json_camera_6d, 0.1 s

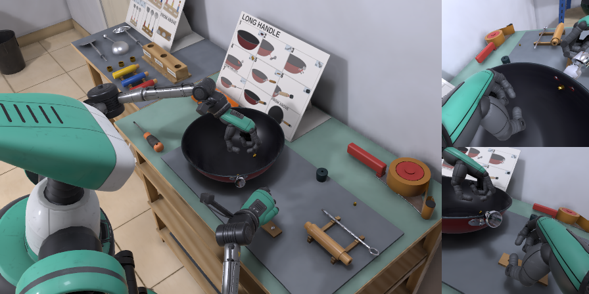R 87 157 1133, -1 25 97, 69 -70 19, 8, tips 18 31 106, 18 63 108, 6 43 74, -10 40 66, -22 39 59. L 68 21 1250, 9 92 38, -97 -1 24, 9, tips 17 -30 106, 18 -64 108, 6 -43 74, -10 -41 66, -21 -39 60. Base. Camera 952, -8 -73 -68
{"right": {"position": [0.087, 0.157, 1.133], "rotation": [-0.726, -0.667, 0.168, 0.688, -0.700, 0.192], "gripper": 0.008, "thumb": [0.018, 0.031, 0.106], "index": [0.018, 0.063, 0.108], "middle": [0.006, 0.043, 0.074], "ring": [-0.010, 0.040, 0.066], "little": [-0.022, 0.039, 0.059]}, "left": {"position": [0.068, 0.021, 1.250], "rotation": [-0.228, 0.393, -0.891, -0.970, -0.007, 0.245], "gripper": 0.009, "thumb": [0.017, -0.030, 0.106], "index": [0.018, -0.064, 0.108], "middle": [0.006, -0.043, 0.074], "ring": [-0.010, -0.041, 0.066], "little": [-0.021, -0.039, 0.060]}, "base": [0.000, 0.000, 0.000]}

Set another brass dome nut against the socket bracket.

{"right": {"position": [0.095, 0.161, 1.131], "rotation": [-0.838, -0.444, 0.316, 0.533, -0.788, 0.308], "gripper": 0.008, "thumb": [0.018, 0.031, 0.106], "index": [0.017, 0.064, 0.108], "middle": [0.006, 0.043, 0.074], "ring": [-0.010, 0.040, 0.065], "little": [-0.021, 0.039, 0.059]}, "left": {"position": [0.074, 0.020, 1.264], "rotation": [-0.300, 0.560, -0.772, -0.944, -0.061, 0.323], "gripper": 0.008, "thumb": [0.018, -0.030, 0.106], "index": [0.018, -0.064, 0.108], "middle": [0.006, -0.043, 0.075], "ring": [-0.010, -0.041, 0.066], "little": [-0.021, -0.039, 0.060]}, "base": [0.000, 0.000, 0.000]}
